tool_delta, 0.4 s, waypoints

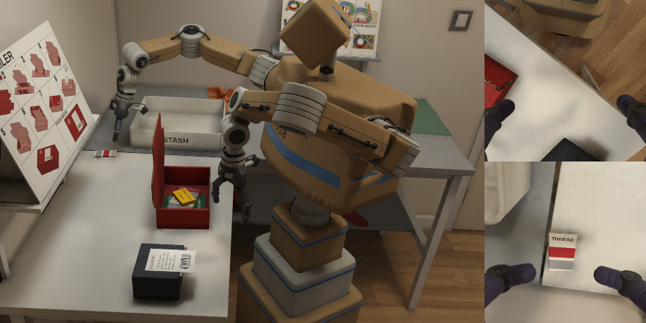R -405 804 1464, -28 96 -5, 15 0 -99, 51, tips 0 -34 132, 0 34 133. L 11 754 1003, 0 100 0, 66 0 -75, 101, tips 0 59 146, 0 -59 147. Base. Camera 1680, 3 52 86, 100 -6 0

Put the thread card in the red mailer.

R475495555502497505501t500500501i500500500 L500500500500500500499t500500500i500500500 B500500501
